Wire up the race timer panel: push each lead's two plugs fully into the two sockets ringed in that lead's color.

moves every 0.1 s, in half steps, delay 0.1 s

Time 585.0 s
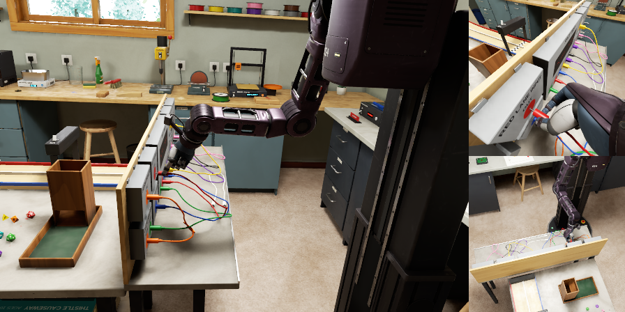C522 R458605475456581462484535592003t516528604i513549605m506538554r491536548l482535544e548561481

R490500496t502509497i501491497
Rt504511496i502489496r500500499l500500499
Rt504512496i502487496m500500499
Rt503513495i502486495
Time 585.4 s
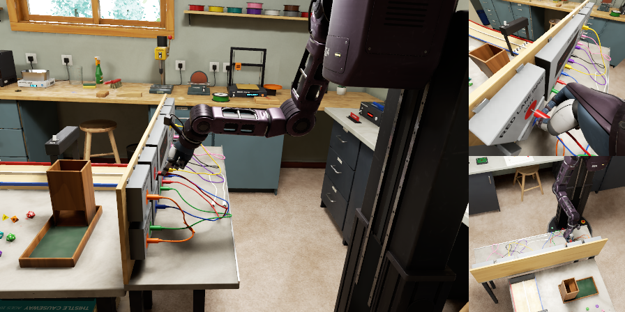C522 R457605475456581461481534592002t515529604i513549605m506538554r491536548l482535543e548561482

Rt503514495
hold
hold
R490498496t504517494i503483493e492498506
R487498497t504518493i503482492
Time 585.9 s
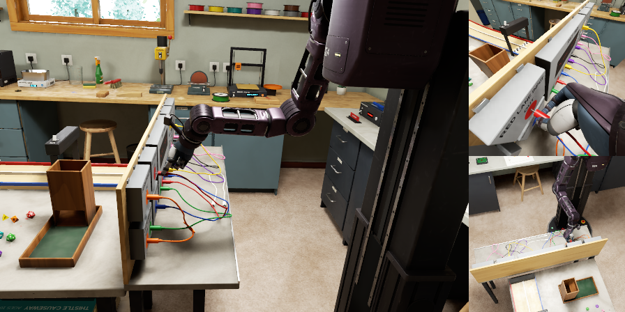C522 R457605475456581461481534592002t515529604i513549606m506538553r491536547l482535543e548561482

R487498497t504519493i503481492
R491498498500498500500r500501499
Ri501480491
Ri497478489
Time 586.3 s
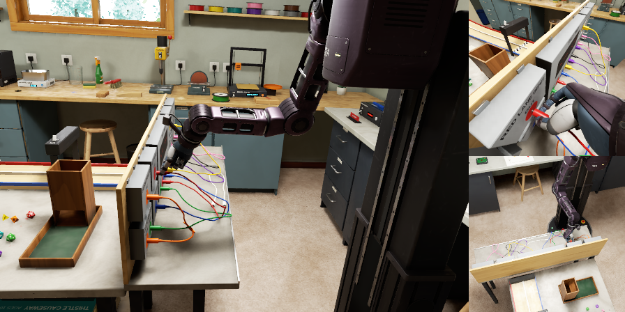C522 R457605475456581461482534592002t517529604i520549606m506538553r491536547l482535543e547560483

Rt503519492i498479490
Rt505519492i502481492
hold
hold
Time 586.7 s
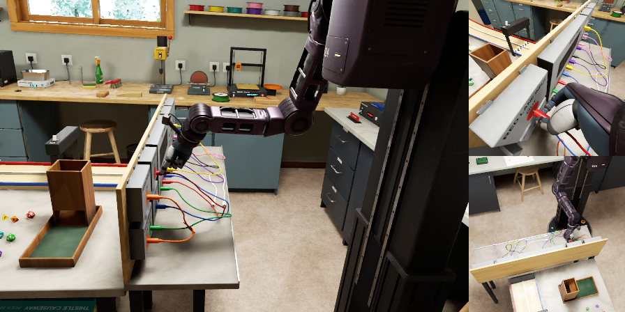C522 R456604475457581461481534592002t517529604i515549606m506538553r491536547l482535543e547560483

Ri499479490
R490498494
Rt502511496i498484494
R497500497t501502499i502496499
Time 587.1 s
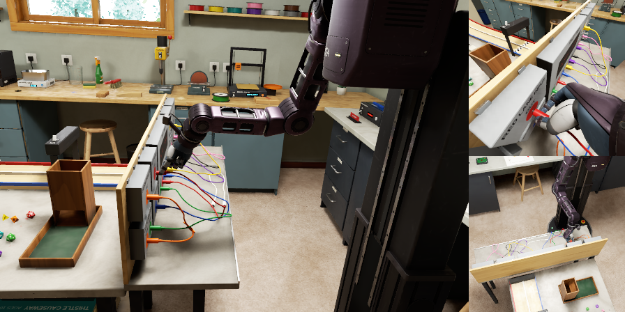C522 R456604475456581460481535592001t517529604i515549606m506538553r491536547l482535543e547560483

Rt501498500i505502500
R501500499t501496500i505504500
R501500499t500494500i502507500m500500501r500499501l500500501
Rt497494500i499507500m500499505r500500503l501498502
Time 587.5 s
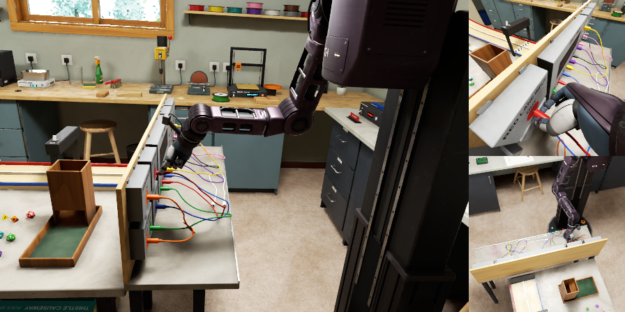C522 R456604475456581460480535592005t518527604i518551606m506538553r491536547l482535543e547560483

R504500498500502500500t496497500i496504499m500500505r500499504l500499504
R507500498500504500500m499500505r500497504
R513500498500508500500i497499500m499500505r500498505l500500502
R518500497500514500500t499501500i498499500l500500501
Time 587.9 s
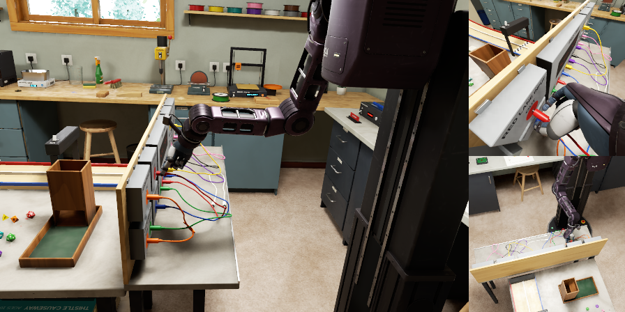C522 R457605475456581461482535592013t514522604i515557605m506537558r491535551l482533546e548561483

R522502496501516499500t499501500l501500501
R520502496501514499500m500500501r500500502l501500501
R514502496501510499500m500500501l500500501
R505500497l500500501
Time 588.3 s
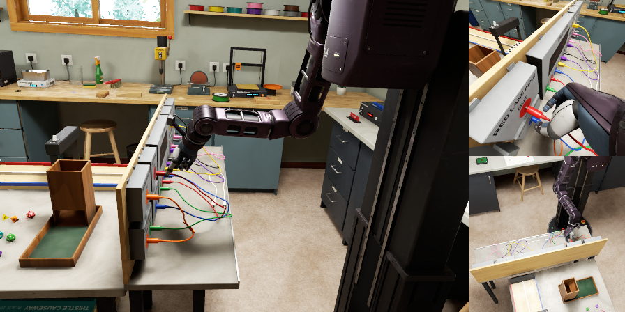C522 R460605475453581465491534593011t513523604i513556605m505537561r491534555l482533548e551562480

Rl500500501
Rl500500501
Rl500500501
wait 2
R499498499t500504500i500496500l501500501
hold
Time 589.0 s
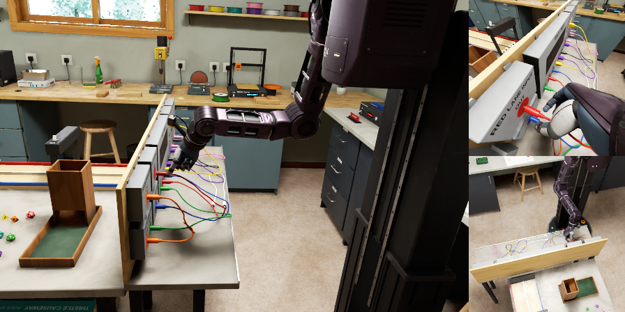C522 R461605475452581466493534594011t513523604i513556605m505537562r491534556l482533549e551562479

R499498499i500496500
R500498497t499504500i500495500
hold
Rt499503500i500495500
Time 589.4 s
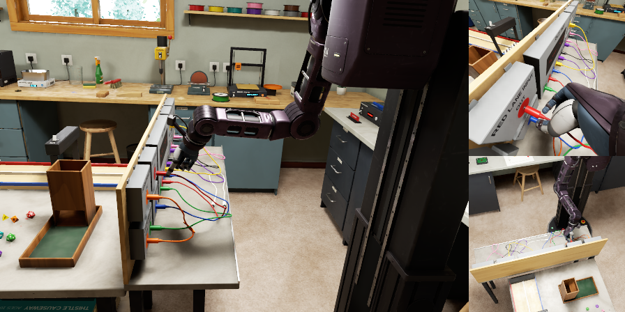C522 R461605475452581467493534594005t513527604i513552605m505537562r491534556l482533550e551562479

Rt500504500i500495500
Rt500504500i500495500
Rt500504500i500498500
Rt501503499i501495498
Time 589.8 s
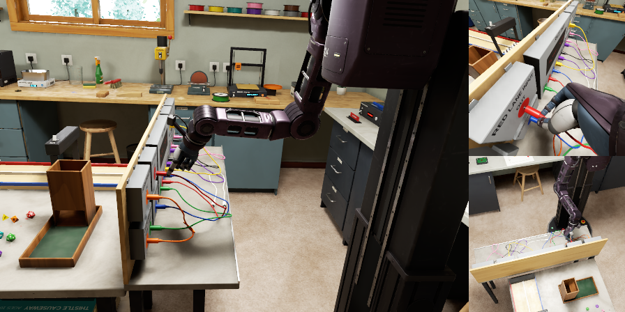C522 R461605475452581467493534594000t512530604i513548606m505537562r491534556l482533550e551562479

R499500499t501508497i502489496m500500498r500500498l500500499
R497498500t502515494i503483493m500500497l500500498
R493498499t502516494i503483493r500500497
R487496497m500500497l501500498
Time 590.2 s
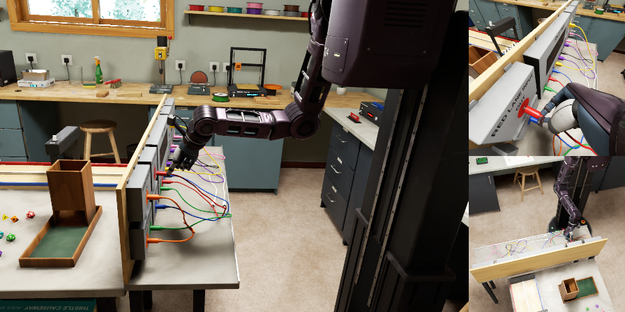C522 R461605475452581467493534594000t512531604i515545606m505537560r492534554l482533549e551562479

R481496494r500500498l501500498
R478498491m500500497r500500498
R474498490r500500498l500500498
R471498490
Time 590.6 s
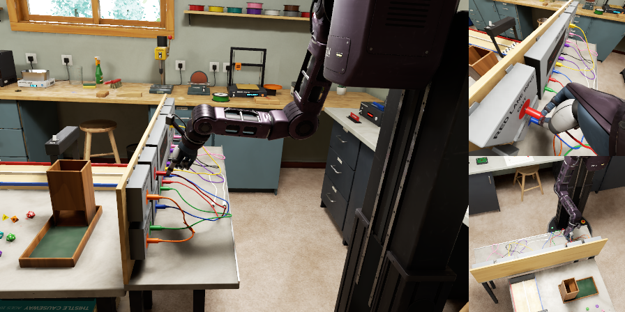C522 R460604475453582467493534594000t511532604i514546606m505537557r492533552l483533547e549562479

R467498489m500500498r500500498l500500498
R471500488
hold
Rt504514495m500500498r500501498l500501499
